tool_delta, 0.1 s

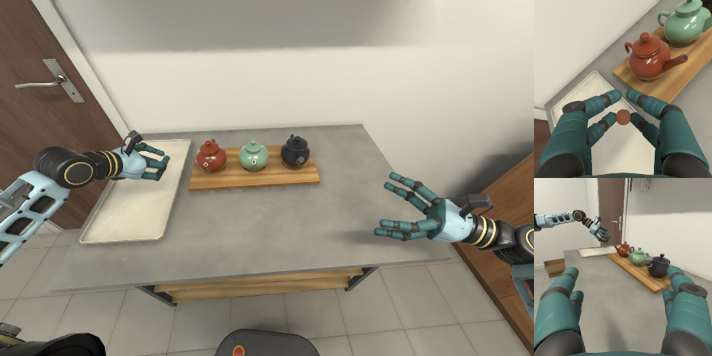R 267 365 253, -88 8 47, 47 -8 88, 112, tips 19 -66 131, 19 66 131, -19 66 131, -19 -66 131. L -312 404 431, 30 61 74, 75 33 -58, 5, tips 19 12 129, 19 -9 128, -19 -16 131, -19 17 130. Base. Camera 530, 0 74 67, 100 0 0

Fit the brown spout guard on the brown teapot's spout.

R500500500500500500500 L527532504490508522499t500500501i500500500m500507498r500492497
